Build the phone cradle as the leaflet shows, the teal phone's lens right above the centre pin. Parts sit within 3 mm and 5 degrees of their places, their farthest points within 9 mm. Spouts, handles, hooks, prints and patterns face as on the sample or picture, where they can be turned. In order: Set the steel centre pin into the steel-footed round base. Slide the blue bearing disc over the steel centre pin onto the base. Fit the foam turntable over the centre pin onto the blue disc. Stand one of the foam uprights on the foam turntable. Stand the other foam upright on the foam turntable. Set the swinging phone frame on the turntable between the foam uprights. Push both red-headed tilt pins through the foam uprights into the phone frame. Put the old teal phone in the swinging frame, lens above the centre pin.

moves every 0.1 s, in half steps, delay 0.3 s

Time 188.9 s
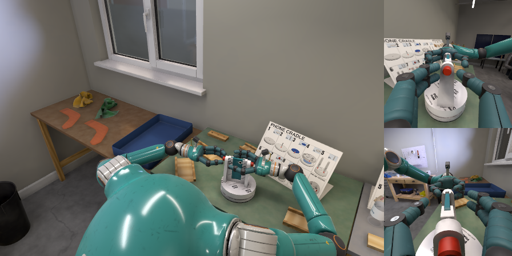C531 R545671465407500536536499593074t500454646i512545647m488545647e602682370 L531674470594500465465500406031t500525645i512477646m488477647e405688472

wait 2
Lt500496500i500504500m500505500
hold
Lt500496500i500504500m500505500
Lt500496500i500504500m500505500
Lt500496500i500504500m500505500
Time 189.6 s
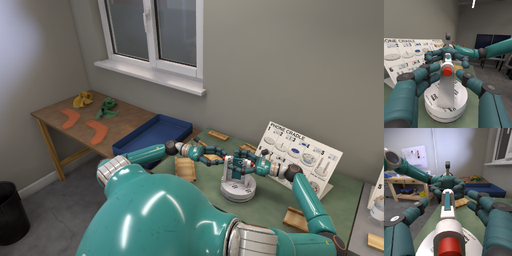C531 R545671465407500536536499593074t500454646i512545647m488545647e602682370 L531674470594501465465500406027t500523645i512479646m488478647e405688472

Lt500496500i500504500m500505500
Lt500496500i500504500m500505500
Lt500496500i500504500m500505500
Lt500496500i500504500m500505500
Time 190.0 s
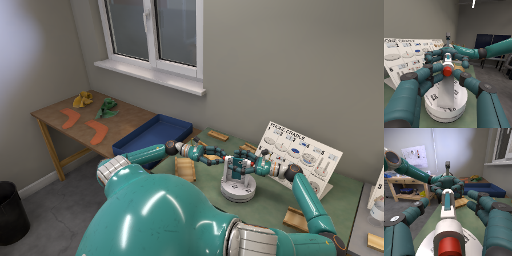C531 R545671465407500536536499593074t500454646i512545647m488545647e602682370 L531674470594501465465500406017t500518645i512483646m488484647e405688472

Lt500501500i500504500m500505500
Lt500495498i500504499m500505498
Lt500482491i500513494m500514493
Lt500470483i500521489m500522488
Lt500468480i500524487m500524487
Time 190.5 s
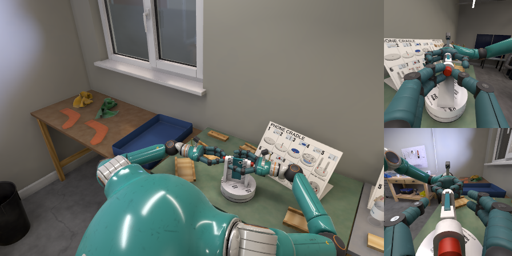C531 R545671465407500536536499593074t500454646i512545647m488545647e602682370 L531674470594501465465500406010t500516646i512487647m488489647e405688472

Lt500470482
hold
hold
R496502501 L500500500
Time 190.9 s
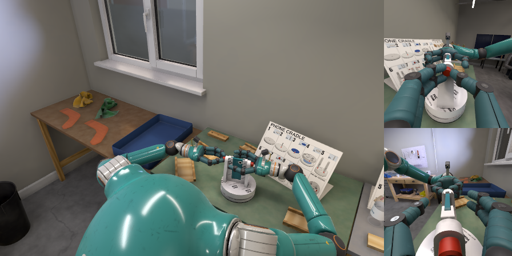C531 R545671465407500536536499593074t500454646i512545647m488545647e602682370 L531674470594501465465500406005t500512644i512489646m488491646e405688472

R493502504498498501500 L502500499
R490502503 L504500499
R491500502 L506500498
R491500502 L509500495
R491500502 L510500494
R490498503 L510500494
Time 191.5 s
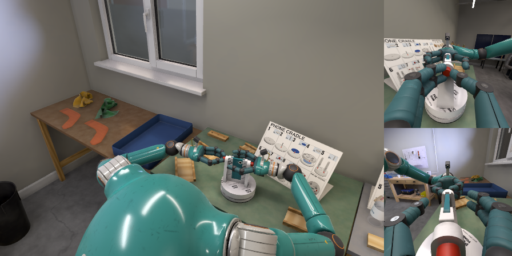C531 R543671465406500535535500594074t500454646i512545647m488545647e602683371 L531674470594501465465500406004t500512644i512489646m488491646e405688473

R487498503 L513500491
R483498504 L516500488
R480498504 L518500487500502500500
hold
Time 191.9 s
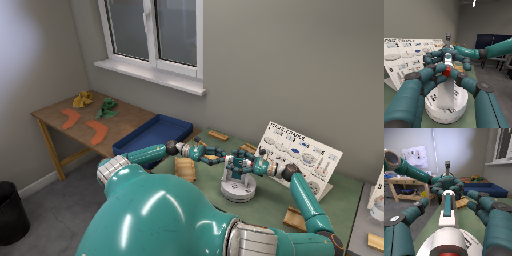C531 R542671465406500535535500594074t500454646i512545647m488545647e602683371 L532674470594501465465500406004t500512644i512489645m488491645e405687473

R480498504
hold
hold
R477498504 L519500489
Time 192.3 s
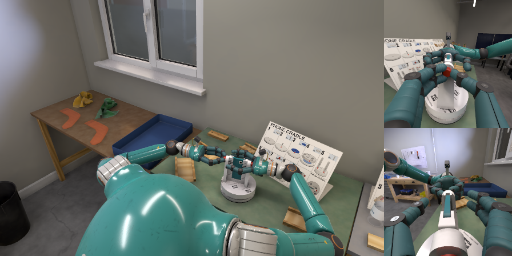C531 R542671466407500536536500593074t500454646i512545647m488545647e602683371 L532674470594502466466500406004t500512644i512489645m488492645e405687473

R476498505 L521500487
R473498505 L521500485
R471498506 L521500485
hold
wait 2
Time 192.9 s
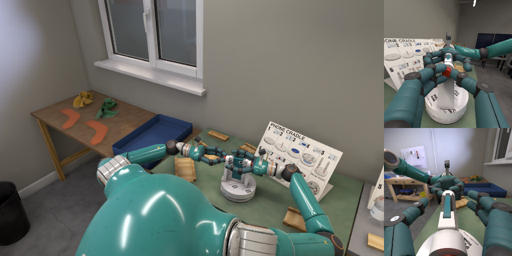C531 R542671466407500536536500593074t500454646i512545647m488545647e602683371 L532674470594502466466500406004t500512644i512490645m488492645e406687474

R476498505
R481498503 L516500488
R490500501 L511500491
R496500501 L506500495
R500500500 L503500497
L502500499
hold
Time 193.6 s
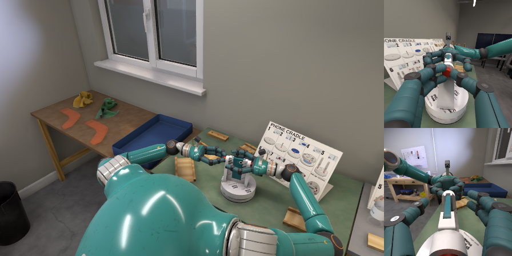C531 R542671466407500536536500593074t500454646i512545647m488545647e601683371 L532674470594502465465500406004t500512644i512489645m488491645e406687473

hold
R500500500t500492500i500508500m500508500 Lt500484493i500512495m500513495
R503500497 L502500499t500499500i500501500m500501500
R519496491500500497500 Lt500501500i500499500m500499500
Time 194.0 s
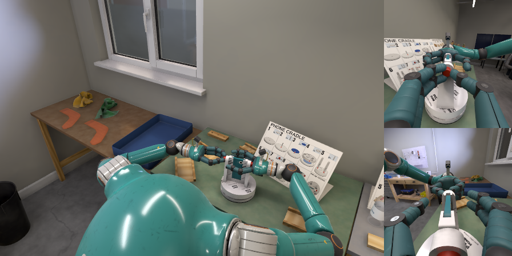C531 R542671466406500535535500594074t500454646i512545647m488545647e601683371 L532674470594501465465500406004t500512644i512489645m488491645e406687473

R534490487498500491500 L498500501t500502500i500498500m500498500
R532478488493502482500 L488500505t500503499i500497499m500497499
R520464493489502475500 L475498508t500508500i500492500m500489500
R515454495488500468500 L464492513501500504500t500518501i500482500m500478500
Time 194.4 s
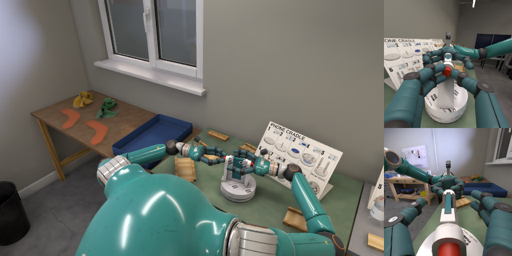C531 R545671464406501535535499594089t500446646i512553647m488552647e602683371 L532674470594501465465500406009t500514645i512487646m488489646e406687473

R513452494486500465500 L462484514503500510500t500524501i500476501m500474501
R513452494486500465500e525406510 L469472513506502516500e467430523
R513452494486500465500 L476462512507502520500
R515452495487502464500 L481456511510502523500t500504500i500495500
